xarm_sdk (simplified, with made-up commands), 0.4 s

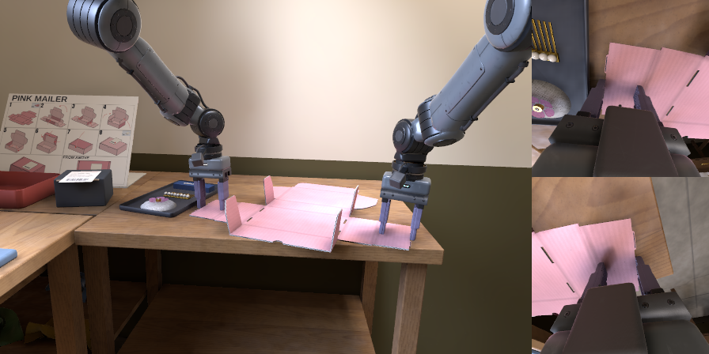R 246 -187 814, 0 6 -100, -9 -99 -6, 53. L 287 267 814, -1 -6 -100, -8 -99 6, 54. Base. Camera -635 -127 1130, 94 26 -24, 27 -96 2
right.set_servo_cartesian([245.7, -187.4, 814.3, -176.5, 0.2, -5.3])
right.set_gripper_position(483)
left.set_servo_cartesian([286.8, 266.5, 814.3, 176.4, 0.0, -4.8])
left.set_gripper_position(484)
base.move(0.0, 0.0, 0.0)

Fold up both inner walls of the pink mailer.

right.set_servo_cartesian([246.4, -182.5, 820.1, -175.7, 0.1, -5.0])
right.set_gripper_position(468)
left.set_servo_cartesian([285.6, 260.2, 819.2, 175.4, -0.2, -5.0])
left.set_gripper_position(468)
base.move(-0.1, 0.0, 0.0)
